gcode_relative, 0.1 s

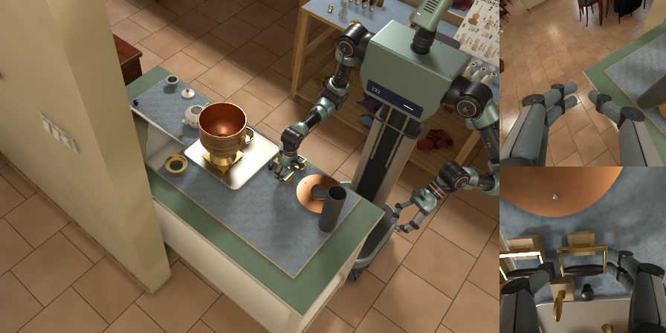R 372 -260 51, 0 0 -100, 100 -3 0, 62, tips 0 -39 145, 12 39 146, -12 40 146. L 510 265 377, 72 -26 -65, -52 -82 -24, 15, tips 0 17 146, 12 -16 147, -12 -15 147. Base. Camera 1432 341 1664, -48 -37 -80, -64 77 4

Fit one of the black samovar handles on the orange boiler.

T1 G91 G1 X-0.1 Y0.0 Z4.5 A0.0 B0.0 C0.0 S47.0
